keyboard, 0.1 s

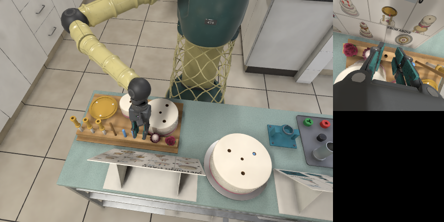R -119 843 425, -6 95 -29, -98 0 21, 30. Camera 991, 0 84 54, 100 1 0

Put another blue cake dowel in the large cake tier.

> a13 f7 w3 e1
